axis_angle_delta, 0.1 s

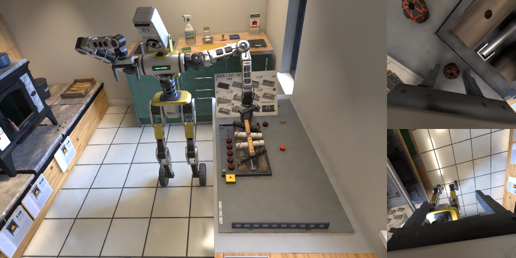R 304 -157 431, 0 0 -100, 0 -100 0, 110. L 191 531 28, 0 0 -100, 51 -86 0, 55. Base. Camera 1615 348 1037, -80 -10 -60, -6 99 -9

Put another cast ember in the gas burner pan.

right position: 0.0 0.0 0.0
left position: 0.0 0.0 -0.4; rotation: 0.71 -0.68 -0.19 0.1
base: 0.0 0.0 0.0
